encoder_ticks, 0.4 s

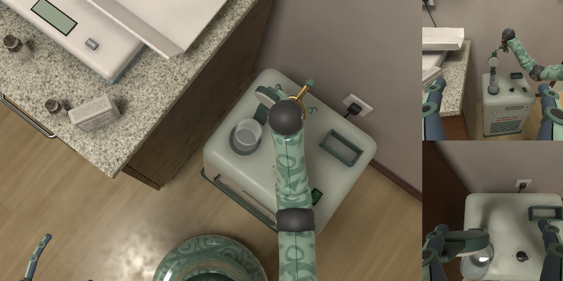R joints 50 18 0 90 -7 -109 125, 504 -331 967, 37 -41 -83, -75 -67 0, 83, tips 0 -48 96, 0 48 97. L joints 47 38 25 138 -76 93 -81, 291 158 1185, 49 -84 -23, -87 -50 -1, 83, tips 0 50 96, 0 -49 97. Torso joints 350. Camera 300 -75 1867, 17 -5 -98, -26 -97 1
2618,2258,2045,3077,1966,803,3465,83,0,-48,96,0,48,97,2580,2480,2336,3622,1188,3103,1124,83,0,50,96,0,-49,97,350

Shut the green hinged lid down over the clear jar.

2505,2173,2025,3273,1855,737,3471,83,0,-48,96,0,48,97,2580,2480,2336,3621,1188,3103,1124,83,0,50,96,0,-49,97,350
